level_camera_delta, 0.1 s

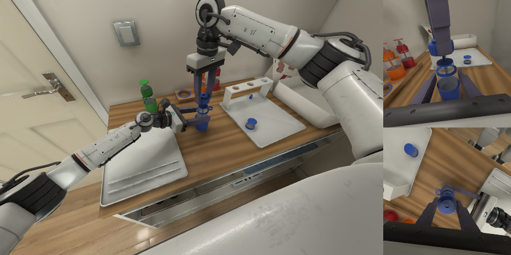R 48 306 430, 0 100 0, -76 0 -65, 52. L 51 396 432, 85 27 46, 48 0 -88, 64. Base. Head -20 49. Camera 1342, 0 75 66, 100 0 0

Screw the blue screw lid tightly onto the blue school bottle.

R501510499500500500493 L500500499500500500499 B500500500
